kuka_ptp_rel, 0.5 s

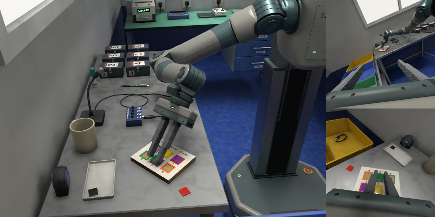R joints -29 58 34 127 -149 85 58, 434 -672 44, 47 -48 -74, -71 -70 0, 24. L joints 45 28 -22 115 -77 78 -44, 526 24 254, -8 -95 -31, -96 15 -23, 128. Torso joints 686. Camera 1110 -669 615, -86 3 -52, 6 100 -4

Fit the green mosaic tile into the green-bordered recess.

R: PTP_REL {A1 -4.71, A2 -3.82, A3 7.66, A4 -1.33, A5 1.91, A6 -2.85, A7 -6.36}
R: GRIP(19.2)
L: PTP_REL {A1 -0.01, A2 0.00, A3 0.01, A4 -0.06, A5 0.01, A6 0.01, A7 -0.05}
